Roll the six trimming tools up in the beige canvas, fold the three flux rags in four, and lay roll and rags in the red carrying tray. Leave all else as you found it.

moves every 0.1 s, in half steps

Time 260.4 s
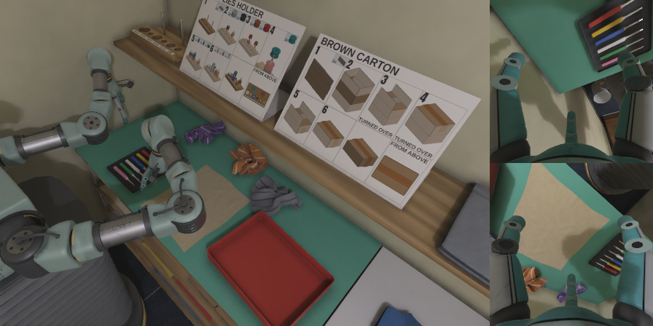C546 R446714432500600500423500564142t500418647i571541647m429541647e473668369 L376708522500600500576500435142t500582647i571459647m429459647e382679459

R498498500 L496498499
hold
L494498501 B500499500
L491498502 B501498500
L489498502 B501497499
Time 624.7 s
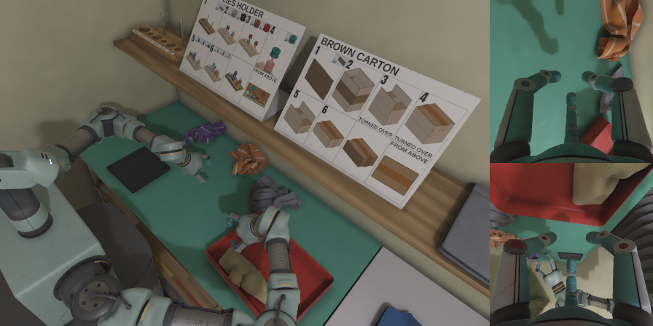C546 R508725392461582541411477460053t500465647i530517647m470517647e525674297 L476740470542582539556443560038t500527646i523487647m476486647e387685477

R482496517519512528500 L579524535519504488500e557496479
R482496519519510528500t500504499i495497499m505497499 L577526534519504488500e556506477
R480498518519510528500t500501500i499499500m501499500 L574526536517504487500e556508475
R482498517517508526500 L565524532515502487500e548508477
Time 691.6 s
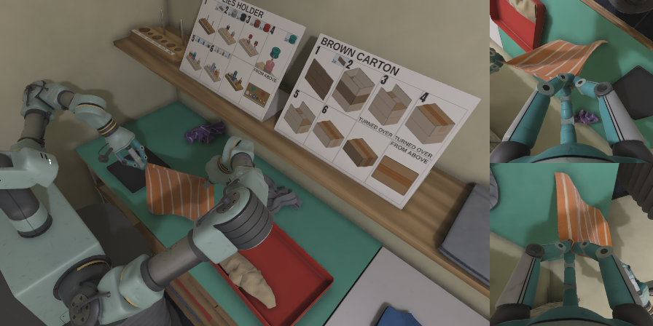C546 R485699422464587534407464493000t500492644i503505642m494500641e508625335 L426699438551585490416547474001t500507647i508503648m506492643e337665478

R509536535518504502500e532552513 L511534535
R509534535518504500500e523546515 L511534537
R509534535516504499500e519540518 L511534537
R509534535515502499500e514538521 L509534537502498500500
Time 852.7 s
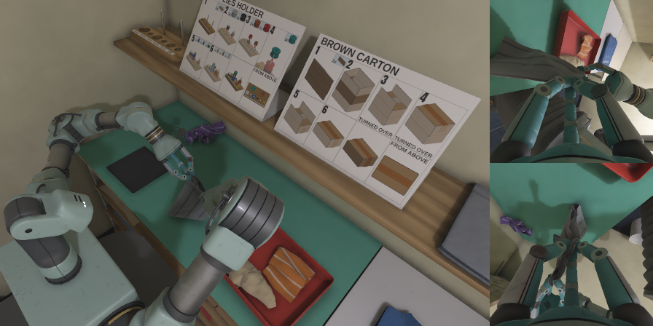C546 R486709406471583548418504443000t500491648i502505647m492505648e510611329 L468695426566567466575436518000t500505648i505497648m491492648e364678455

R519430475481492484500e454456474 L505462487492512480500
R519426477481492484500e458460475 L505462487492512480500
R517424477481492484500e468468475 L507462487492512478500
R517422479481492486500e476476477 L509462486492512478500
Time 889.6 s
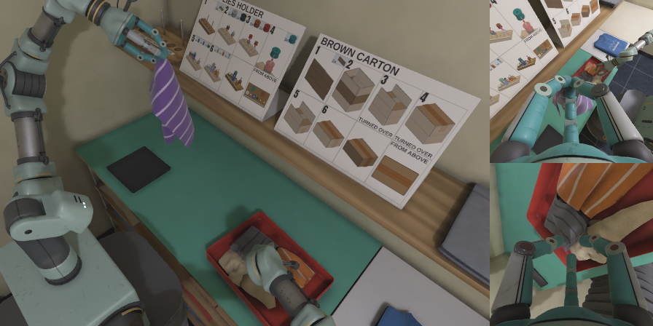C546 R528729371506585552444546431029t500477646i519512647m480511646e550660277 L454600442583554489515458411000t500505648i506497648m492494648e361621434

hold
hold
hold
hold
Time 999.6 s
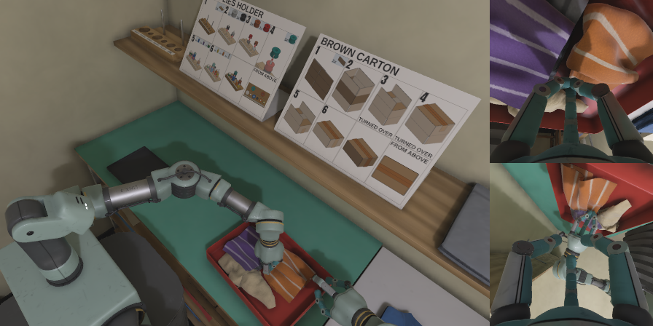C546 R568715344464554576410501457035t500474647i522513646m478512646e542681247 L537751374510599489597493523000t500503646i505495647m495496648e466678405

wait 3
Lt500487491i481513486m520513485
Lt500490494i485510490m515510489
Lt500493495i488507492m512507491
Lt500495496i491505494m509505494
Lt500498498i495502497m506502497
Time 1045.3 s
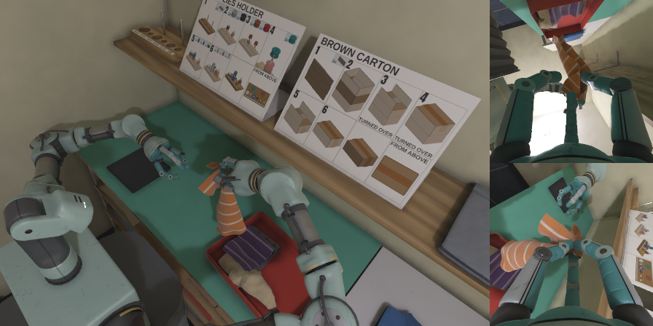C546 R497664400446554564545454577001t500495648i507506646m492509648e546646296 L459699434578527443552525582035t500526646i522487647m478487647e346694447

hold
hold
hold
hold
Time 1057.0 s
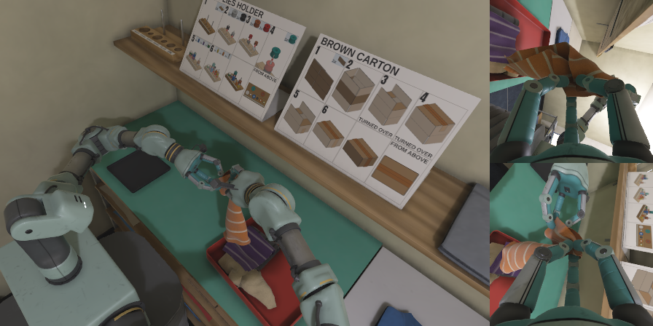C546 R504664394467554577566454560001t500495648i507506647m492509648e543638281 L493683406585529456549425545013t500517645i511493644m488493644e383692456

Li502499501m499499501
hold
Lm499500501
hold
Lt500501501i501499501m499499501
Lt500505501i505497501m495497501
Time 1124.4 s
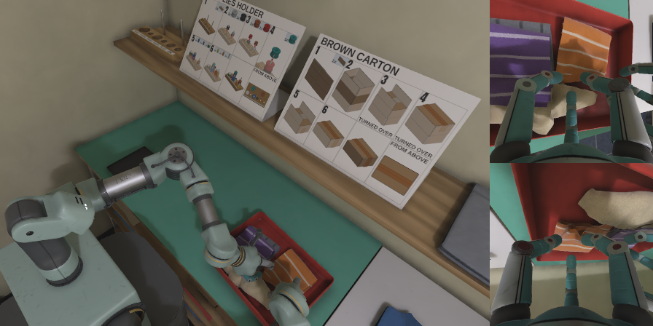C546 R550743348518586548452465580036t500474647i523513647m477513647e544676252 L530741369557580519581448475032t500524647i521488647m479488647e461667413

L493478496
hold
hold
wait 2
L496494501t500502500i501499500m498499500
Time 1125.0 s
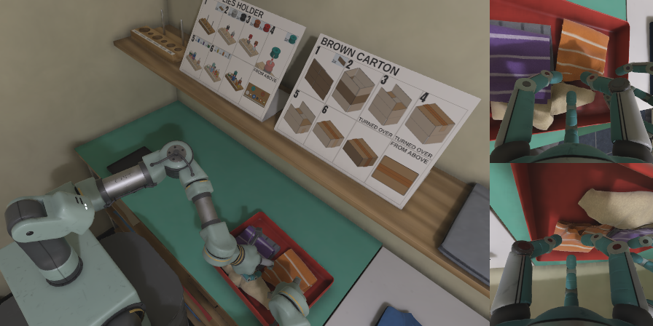C546 R550743349518586548452465580036t500474647i523513647m477513647e544676252 L530739369557580519581448475033t500525647i522488647m479488647e461666413

L494490501t500504500i503498500m496498500
L491484502500502502500t500504500i503498500m496498500
L489480502t500503500i503498500m497498500
L489478504499502504500t500504500i504498500m497498500
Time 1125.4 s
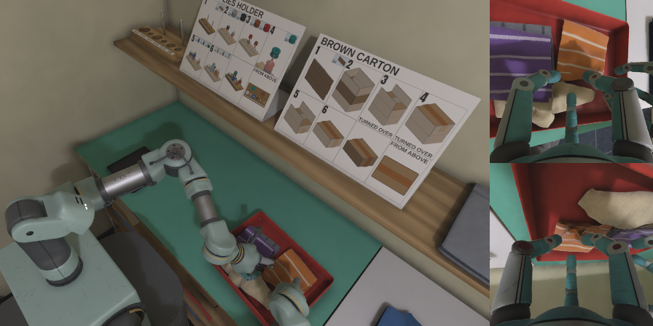C546 R550743349518586548452465580036t500474647i523513647m477513647e544676252 L529737369557580518582448475041t500529647i524486647m475486647e460664414

L487478503m497498500
L487476503499500504500t500504500i504497500m496497500
L487476503t500503500i503498500m497498500
L489476504499502504500t500505500i505497500m495497500
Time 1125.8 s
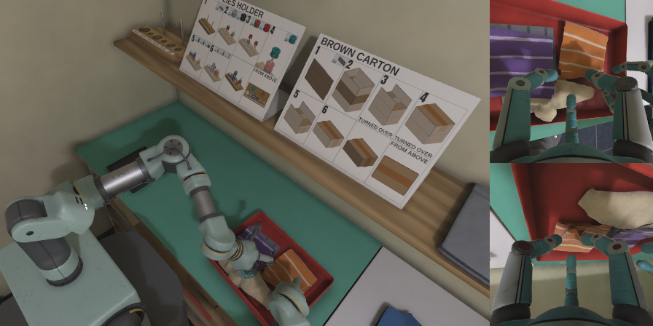C546 R550743349518586548451465580036t500474647i523513647m477513647e544676252 L527734370555582518583450474051t500534647i529483647m471483647e459661415

L489478504t500503500i503498500m497498500
L489476502499502504500t500505500i505497500m495498500
L487476501i503499500m497499500
L487476501497502504500t500505500i505498500m495497500
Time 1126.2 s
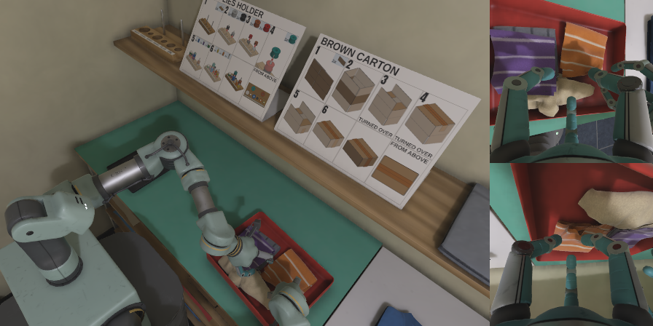C546 R550743349518586548452465580036t500474647i523513647m477513647e544676252 L526731370554583517583451474061t500539647i534481647m467481647e458659416

L487478503i503498500m497498500e491482506
L489478504497500504500t500505500i505497500m495497500e491480506
L489476504499500504500i503498500m497498500e493482503
L487476503499500504500t500506500i505497500m495497500
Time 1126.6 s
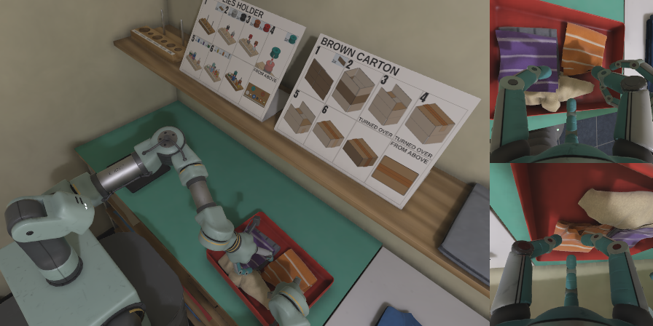C546 R550743349519586548452465580036t500474647i523513647m477513647e544676252 L525728371552584516584452474070t500543647i538478647m463478647e456655417

L487476503499502504500t500503500i503498500m497498500
L487478503499502504500t500505500i505497500m495497500
L489476504
L489476504499502504500t500506500i505497500m495497500
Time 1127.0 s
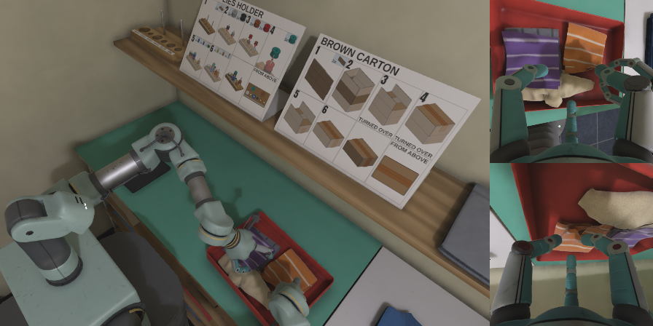C546 R550743349519586548452465580036t500474647i523513647m477513647e544676252 L523724371550585515585454473083t500549647i543475647m457475647e455653418

L489476504t500504500
L487478503499502504500t500505500i505497500m495497500
L487478501t500504500
L487478501499500504500t500505500i505497500m495497500
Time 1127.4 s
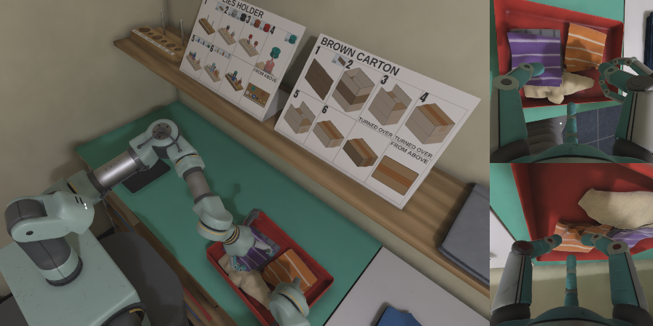C546 R550743349518586548452465580036t500474647i523513647m477513647e544676252 L521721372549586514586456473094t500555647i548472647m452472647e453651419

L487476501499500504500t500504500
L487476503t500505500i505497500m495497500
L489478504499502504500i503498500
L489480504t500504500i503498500
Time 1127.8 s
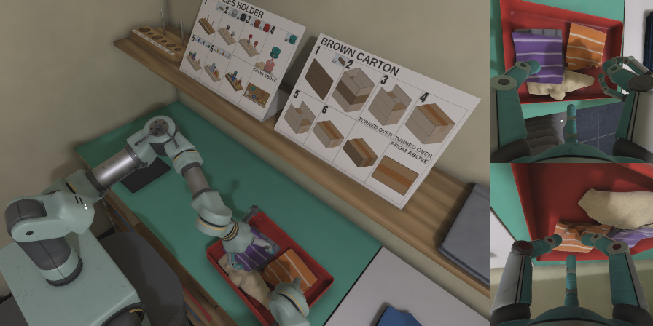C546 R550743348518586548452465580036t500474647i523513647m477513647e544676252 L520717372547587514586458473106t500561647i553470647m447469647e452648419

L491484502
L494488501498500502500
hold
hold
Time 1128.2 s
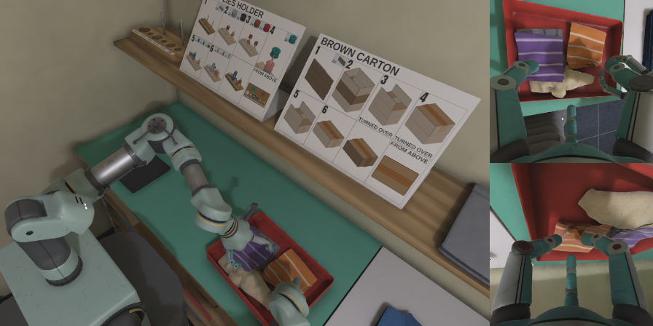C546 R550743349518586548451465580036t500474647i523513647m477513647e544676252 L519716372546588513587458473109t500563647i554469647m446469647e451647420

L496498501500500500500
hold
hold
R495496503498500498500t500501500i499499500m501499500
R492496507t500504500i496498500m503498500 L498498500
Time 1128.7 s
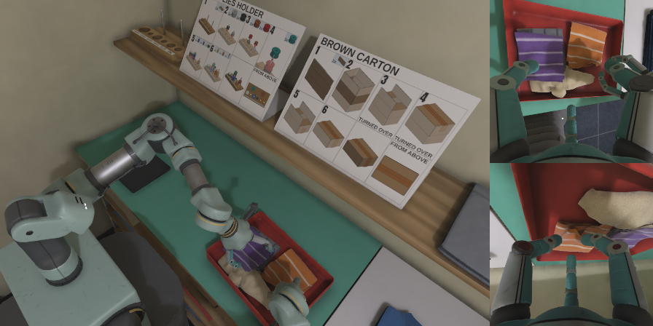C546 R550743349519586548451466580035t500475647i522513647m478513647e544676252 L519716372546588513587459473109t500563647i554469647m446469647e451647420

R491496514497502495500t500506498i492496497m508496497
R488496518495502493500t500503500i497498500m503498500
R488498520495502493500t500504499i495497498m505497498
R488498520495502493500t500510496i488493494m512493494
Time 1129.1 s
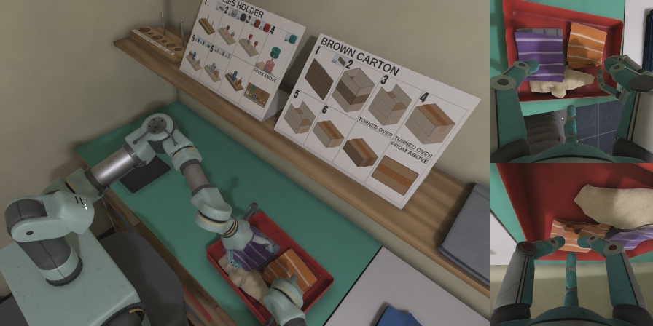C546 R548743351522586546451469582021t500481646i516509645m484509645e546676256 L519716373546588513587459473109t500563647i554469647m446469647e451647420

R490498518495502493500t500504501i497499501m503499501
R490498520495502495500t500503499i495497499m505497499
R490498518495502495500t500497503i504502504m496502504
R490498518t500501500i500499500m501500500
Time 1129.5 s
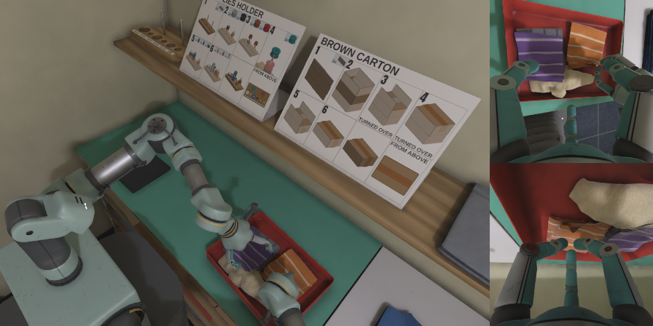C546 R547743354525587543451473583013t500484646i512507645m488507645e548675262 L519716372546588513587459473109t500563647i554469647m446469647e451647420

R490498518t500509496i490494494m510494494
R492500519t500504501i498499501m503499501
R492506519t500501502m500500503
R492512519t500500503i502501504m498501504
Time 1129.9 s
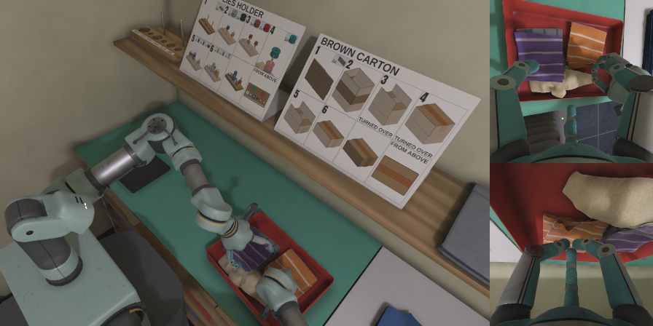C546 R546744357526587543451474583006t500489646i510505646m491505646e549675266 L519716372546588513587459473109t500563647i554469647m446469647e451647420

R494520519t500504500i498499501m502498501
R494524519t500505500i496498500m505497500
R494526517t500505500i495497500m505497500
R495524513i496498499m503498499
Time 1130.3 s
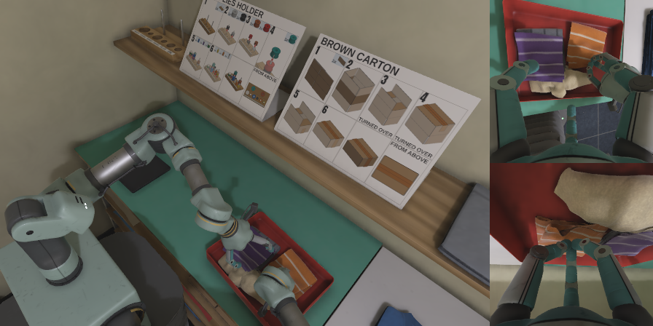C546 R546748360526587543451474583000t500492648i507504648m493504648e550677271 L519716372546588513587459473109t500563647i554469647m446469647e451647420

R499520504498500498500t500505498i494497497m507496496
R503518496497502495500t500506497i493496496e504502511
R507514487495502495500m507496496
R510512480495502493500
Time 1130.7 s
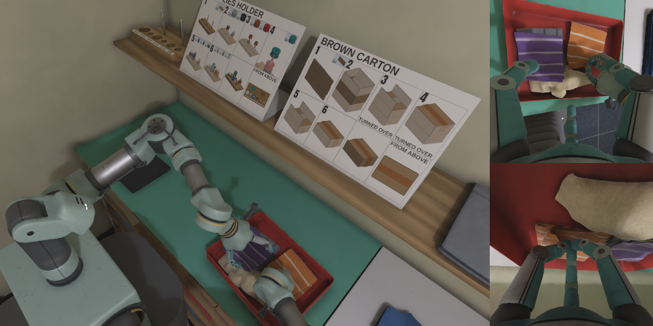C546 R547751360528587541451476584000t500493647i507504647m494504648e551678272 L519716372546588513587459473109t500563647i554469647m446469647e451648420

R513508476493502492500t500514492i483490489m518489488
R516504475494502491500t500523485i472484477m528483476
R516502475494504491500t500527481i468481471m533481470
R516500475494504491500
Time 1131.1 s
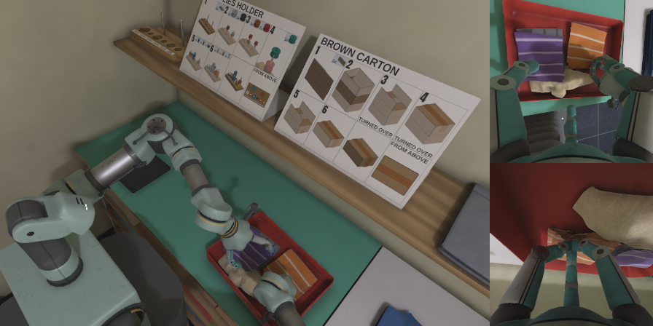C546 R550753356532587537451481585000t500495646i505503647m495503647e550679270 L519716372546588513587459473109t500563647i554469647m446469647e451648420

R514500474493504492500
R514500474493502492500
R511498476
R509494477
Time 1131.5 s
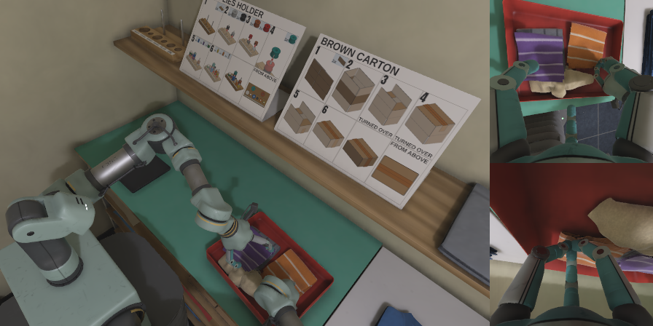C546 R552753351536587534452486587000t500495646i505503647m495503647e550679268 L519716372546588513587459473109t500563647i554469647m446469647e451648420

R506484481
R503476484
R501470486
R499470487
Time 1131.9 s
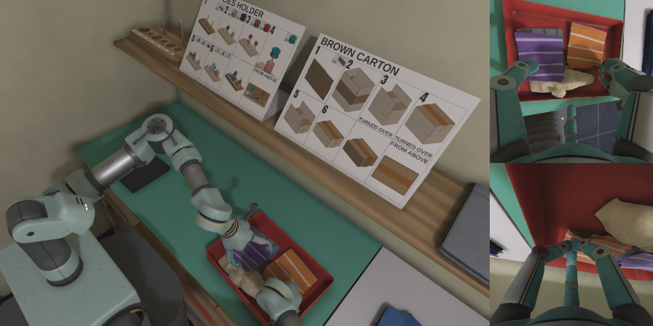C546 R553750349536587534452486586000t500495646i505503647m495503647e549678264 L519716372546588513587459473109t500563647i554469647m446469647e451648420

R497470487502500502500t500525482i469482472
R497470487503498505500t500520486i475486479m526485478
R495470487505498507500t500513491i482490487m519490486
R494468489507498508500t500506495i490495493m511494493
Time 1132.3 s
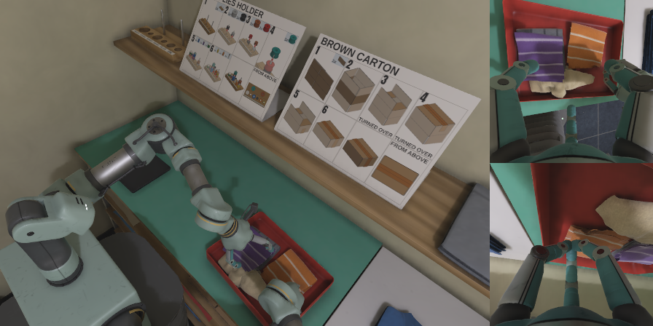C546 R553746347533587536452483586000t500494646i506503647m495504647e547676260 L519716372546588513587459473109t500563647i554469647m446469647e451648420

R494468489508496510500t500501498i497499497m504498497
R494470491510496510500m504498497
R496474491508496510500i497499498
R495478493507498508500
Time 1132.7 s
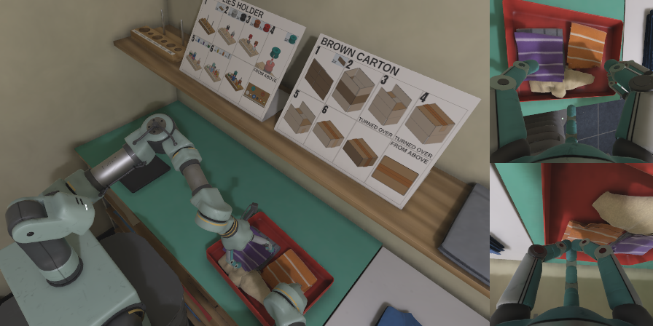C546 R552741345528587541451476584000t500492646i507504646m494504647e545675254 L519716372546588513587459473109t500563647i554469647m446469647e451648420

R495484497505498505500i496498498
Rm504498498
hold
hold
hold
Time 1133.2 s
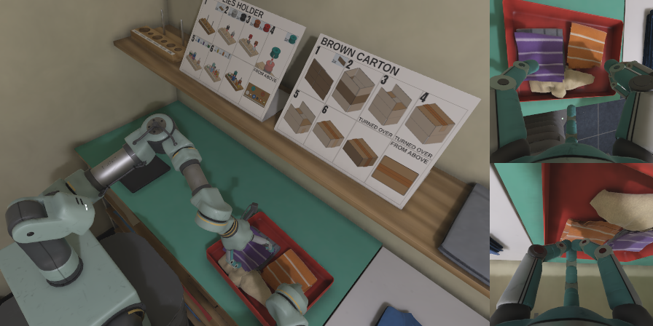C546 R552740345526587543451474583000t500492646i507504646m494504647e544675251 L519716372546588513587459473109t500563647i554469647m446469647e451648420

R498494498 L494496501i501500500m499499500
R496490497t500503499 L491494502t500501500i502499500m498499500
R496484497t500501499i498500499m502499498 L489492504
R495480497t500496500i503502500m497502500 L487490505t500502500m498499500
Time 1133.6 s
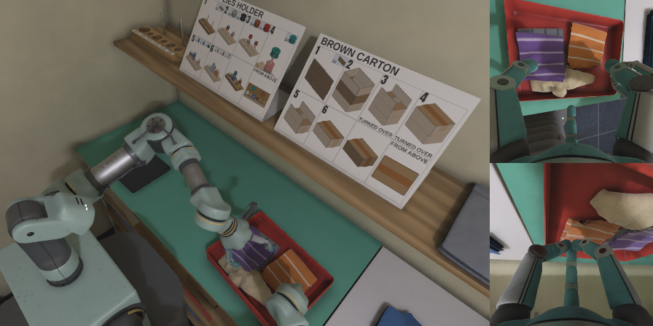C546 R552739345526587543451474583000t500492646i507504646m493504647e544675251 L518715373546588513587459473112t500564647i556468647m445468647e450647420

R497478495t500491500i507505500m492505500 L484490507
R495478495t500493501i506504501m494504501 L484490507t500502500i502499500m498499500
R497478495t500493501i507505501m492505501 L484490507
R495476495t500495500i505503500m494503500 L484490507t500502500m498499500
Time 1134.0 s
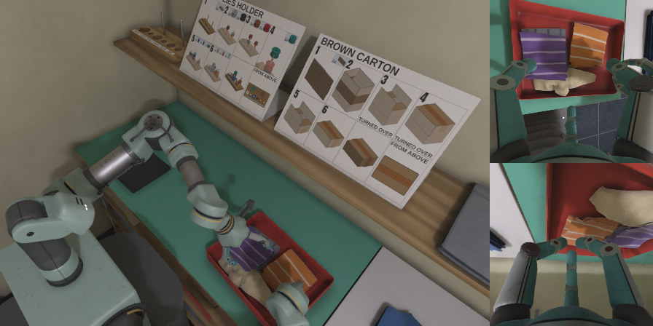C546 R552736344526587543451474583018t500483647i514509647m485509647e543674250 L516714374546588513587459473115t500566647i557467647m443467647e449646422

R495476495t500495500i505503500m495503500 L482490508m499499499
R495476495t500496500 L482488508i502499499m498499499
R495476497t500496500i504502500m496502500 L482488508t500501500
R496476497t500496500i504502500m496502500 L482490507t500502500i502499500m498499500
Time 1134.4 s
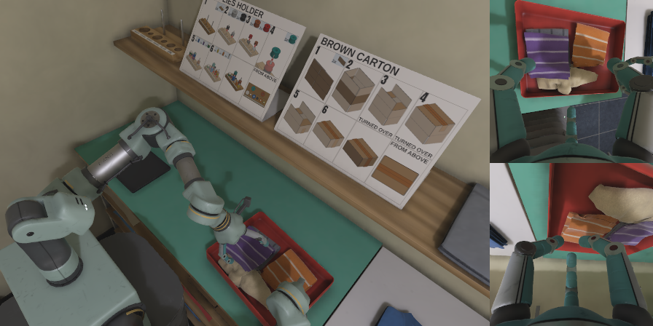C546 R551732343526587543451474583029t500477646i519512647m481512647e543673249 L514713375546588513587458473119t500568647i559466646m442466646e446645423

R496478497t500496500i504501500 L482490508
R497478495t500496500i504501500m497502500 L482490508t500502499i502499500m498499500
R495478495t500496500i504502500m496502500 L481490510
R495478495t500497500 L482492508t500502500
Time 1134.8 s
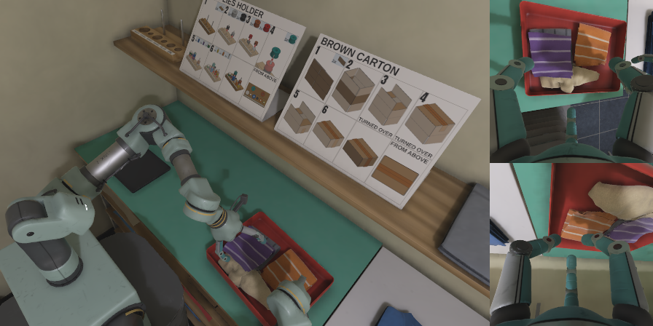C546 R551729343526587543451474583039t500472646i524514647m477514647e542672248 L511712377546588513587458473123t500570646i560465647m440465647e444644425

R495478495t500496500i504502500m496502500 L481492510
R495480495t500496500i503502500m496502500 L481492510i502499500m498499500
R496480497t500495500i505503500m495502500 L481490510t500501500
R495480497i503502500 L481490510t500501500i502499500m498499500
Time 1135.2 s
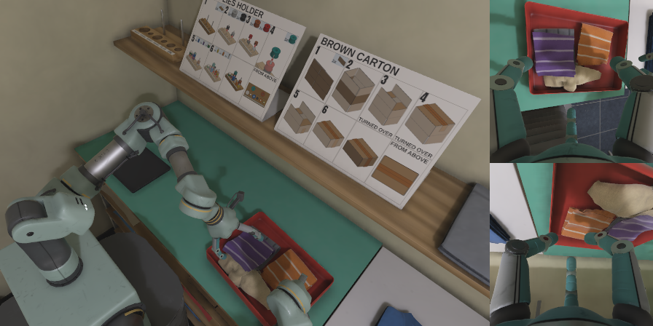C546 R551726342526587543451474583049t500467646i528516647m472516647e542672247 L509711379546588513587458473127t500572647i562464647m438464647e442643427

R496478497t500495500i505503500m496503500 L481490510t500501500
R495480495 L481492512t500502500i501499500m499499500
R495480495t500495500i505503500m496503499 L481492512t500501500
R495482495 L481492512t500501500i501499500m499499500
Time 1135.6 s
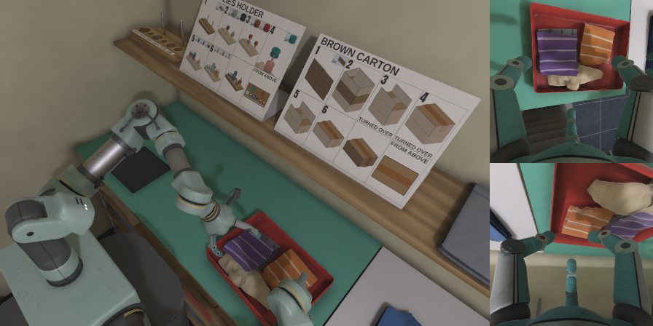C546 R551724341526587543451474583060t500462646i533519647m468519647e541671246 L506710380546588513587459473130t500573647i563463647m437463647e439643429

R496480497t500495500i504502500m495502500e500490502 L483492513
R496480497i503502500m496502500e500490502 L483492513t500501500m499500500
R496480497t500495500i505503500m495503500e500490502 L481492514i501500500m499500500
R495482495e498492500 L481494514t500501500
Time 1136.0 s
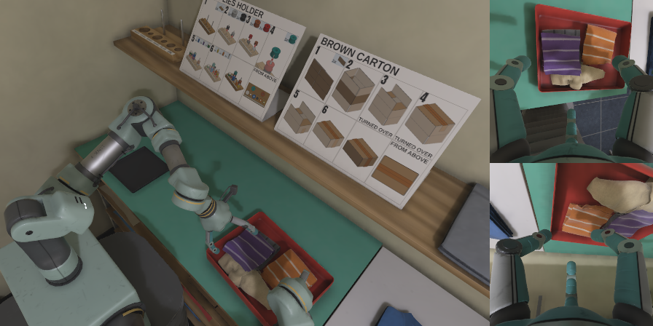C546 R551721341526587543451474583071t500457646i537522647m463522646e541670246 L504709383546588513587459473133t500575647i564463646m436463647e437642431

R495482495t500495500i505503500m495503500 L481492514
R495482495 L481492512t500501500i501499500m499499500
R495482495t500495500i504503500m495503500 L479492512502500500500
R495482495i503502500 L479492514
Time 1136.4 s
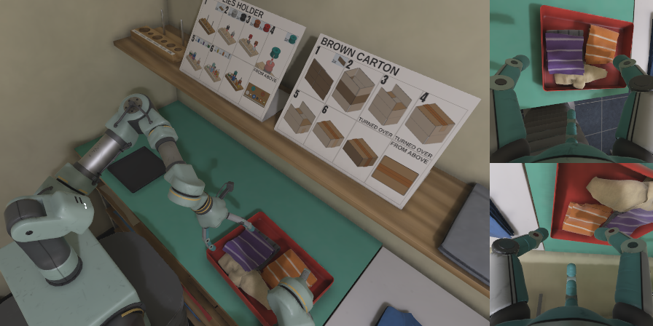C546 R550718340526587543451474583081t500451646i542525647m458525646e540669245 L501708385546588513587459472135t500576647i566462646m434462646e434641433

R495482495t500495500i505503500m495503500 L478492516502500502500
R496482497i503502500m497502500 L479492514t500501500i501500500m499500500
R496482497t500494500i505502500m495502500 L481492514
R496482497t500496500m497502500 L481492514t500501500
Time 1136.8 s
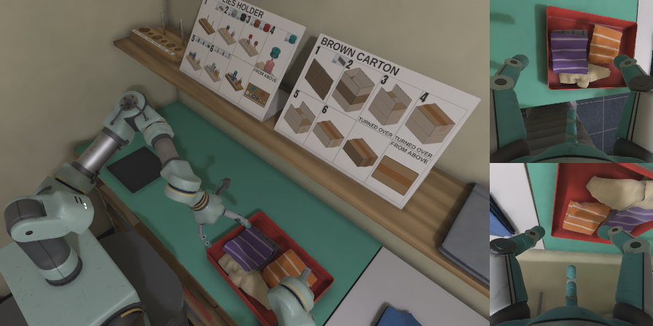C546 R550716339526587543451474583092t500446646i547527647m453527647e540668244 L498707387545588513587460472137t500577647i567462646m433462646e431640434

R497482495t500495500i505503500m495503500 L478492516502502500500
R495484495498500502500i503502500m497502500 L478492516t500501500i501499500m499499500
R495484495t500495500i505503500m495503500 L478492516502502502500
R495484497i503502500m497502500 L478492516t500501500
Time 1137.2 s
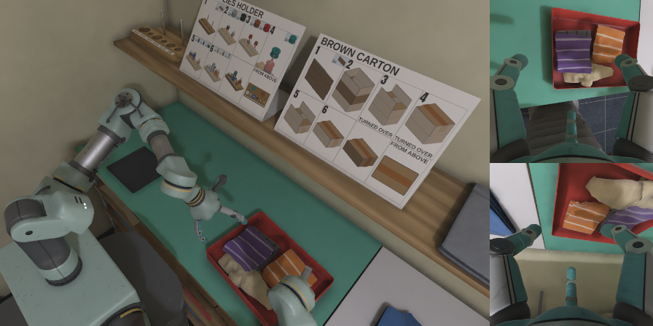C546 R550714338525587542451474583103t500440647i551530647m448530647e540668244 L495706390545588514587461471140t500578646i568461646m432461646e427640436

R496482497t500495500i505503500m495503500 L478492516
R496482497t500497500i502501500m498501500 L478492516502500502500i501500500m499500500
R495484495t500495500i505503500m495503500 L476494515
R495484495t500498500i502501500m498501500 L476494515502502502500t500501500i501499500m499499500
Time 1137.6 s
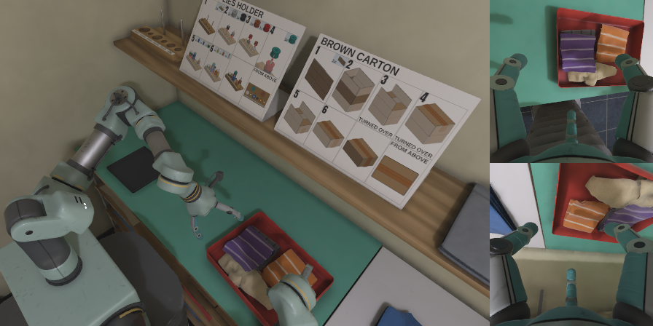C546 R549712338525587542451474583113t500435647i556532647m444532647e540667244 L492705393544589514588462471142t500579646i569461646m431461646e424639438

R495484495t500494500i505503500m495503500 L476494515
R495484497t500497500i503501500m498501500 L476492517502502502500t500501500
R496484497t500494500i506503500m494503500 L476492517
R496484497t500498500i503502500m497501500 L476492517t500501500i501500500m499500500
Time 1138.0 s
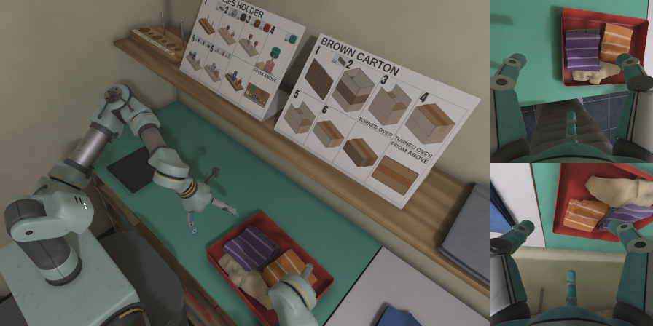C546 R549710337525587542451474583124t500430647i561535647m439535647e539667243 L488704396543589514588463470142t500580646i569460646m431460646e420639440

R497484495t500494500i505503500m494503500 L476494515502500502500
R495486495t500497500i502502500m498502500 L476494517t500501500
R497486495t500494500i505503500m495503500 L476494517502500502500i500500501
R495486497498500500500t500498500i502501500m498501500 L476494517502502502500t500501500m499499500
